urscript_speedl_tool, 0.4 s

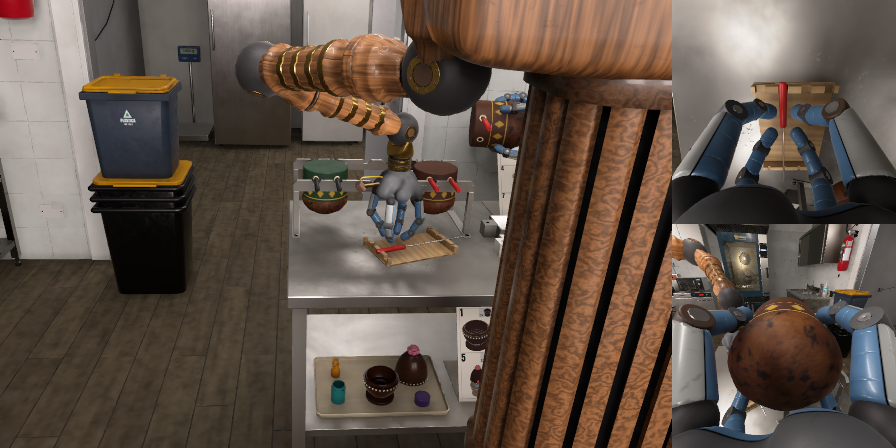R 461 359 1512, -99 1 14, 10 70 70, 125, tips 0 -70 178, 71 1 179, 0 75 179, -72 1 179. L 176 627 1370, 0 100 0, -93 0 37, 34, tips 0 27 179, 27 0 179, 0 -27 178, -27 0 179. Base. Camera 697, 1 41 91, 100 -3 0

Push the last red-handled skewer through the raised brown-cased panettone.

speedl(in_tool([0.000, 0.000, 0.000, 0.00, 0.00, 0.00]), a=5) # right
rq_move(112) # right
set_thumb([0.000, 0.000, 0.000]) # right
set_index([0.000, 0.000, 0.000]) # right
set_middle([0.000, 0.000, 0.000]) # right
set_ring([0.000, 0.000, 0.000]) # right
speedl(in_tool([0.007, -0.003, 0.058, 0.00, 0.00, 0.00]), a=5) # left
rq_move(210) # left
set_thumb([0.000, 0.000, 0.000]) # left
set_index([0.000, 0.000, 0.000]) # left
set_middle([0.000, 0.000, 0.000]) # left
set_ring([0.000, 0.000, 0.000]) # left
set_base([0.000, 0.000, 0.000])
